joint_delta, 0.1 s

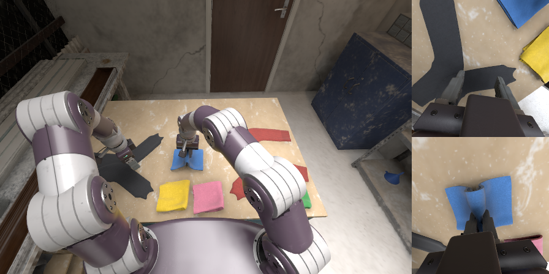R joints -32 44 31 61 6 42 28, 475 87 882, 0 7 -100, 0 -100 -7, 14. L joints 24 15 41 92 10 32 -86, 408 317 932, 5 -8 -100, -81 -59 1, 64. Torso joints 730. Base. Head 0 52. Camera 18 2 1599, 62 0 -79, 0 -100 0

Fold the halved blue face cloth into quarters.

R514464506518568497438494 L500500500500500499500500
